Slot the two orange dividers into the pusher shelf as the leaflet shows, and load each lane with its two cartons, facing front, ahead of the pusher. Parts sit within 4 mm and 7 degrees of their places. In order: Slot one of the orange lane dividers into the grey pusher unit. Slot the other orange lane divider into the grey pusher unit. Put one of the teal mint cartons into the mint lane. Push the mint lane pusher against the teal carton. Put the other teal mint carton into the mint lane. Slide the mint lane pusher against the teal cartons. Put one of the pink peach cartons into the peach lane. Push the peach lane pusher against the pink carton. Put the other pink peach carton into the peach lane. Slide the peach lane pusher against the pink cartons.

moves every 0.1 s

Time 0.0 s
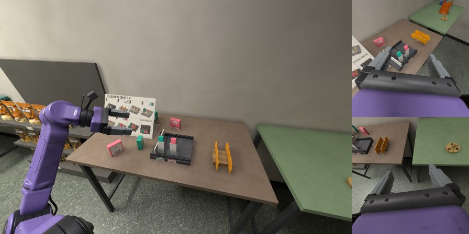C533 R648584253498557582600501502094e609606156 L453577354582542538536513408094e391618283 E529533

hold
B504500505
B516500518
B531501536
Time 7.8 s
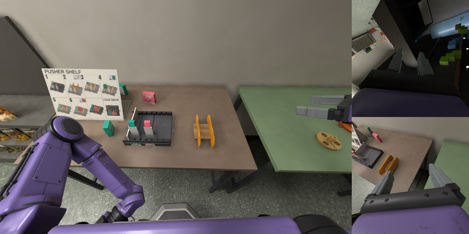C551 R614578328456557570585501552094e629599224 L428646224439508421560440447040e412581299 E498550

L553541562535513479500
L559534560534512479500
L565526558533510479500
L570520555531509478500
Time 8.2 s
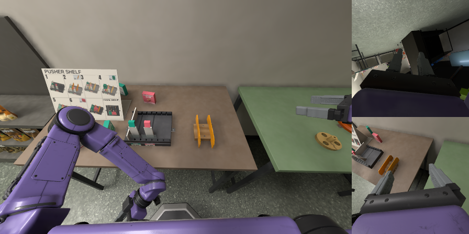C551 R614578328456557570585501552094e629599224 L448657245437551442538455419040e424575303 E498550

L574512551529507478500
L577506547528506479500
L580500543526504479500e535482501
L582495539525503479500
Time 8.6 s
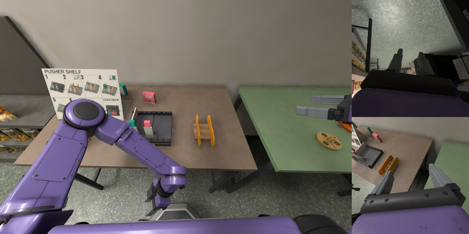C551 R614578328456557570585501552094e629599224 L474659261450580467523476406040e435569304 E498550

L584489535523501478500
L585484531522499478500
L585479530521496478500
L585476529519494478500
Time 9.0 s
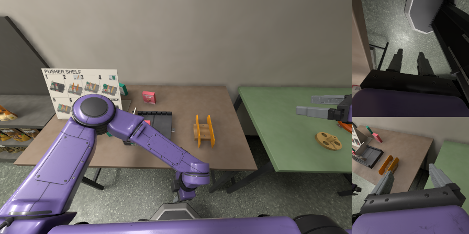C550 R614578328456557570585501552094e629599224 L499654271469594487520493402040e446564303 E498550

L583472531518490478500
L580469533517487478500
L576467538515483479500
L571465544514479479500
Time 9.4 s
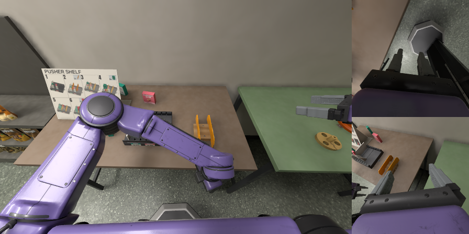C550 R613578328456557570585501552094e629599224 L530643284496600506536507407040e454561301 E498550

L562466554513475480500
L553469564512470481500
L538474574510467483500
L524480582509464484500
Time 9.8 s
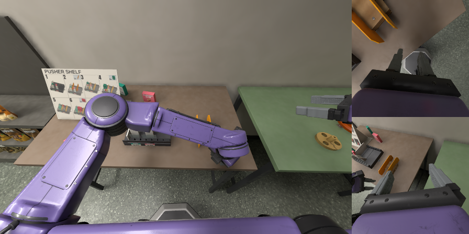C550 R613578328456557570585501552094e629599224 L547632305512597521566508426040e458560300 E498550

L507488587508462487500
L493496589508461489500
L480504586507462492500
L471509581506464494500
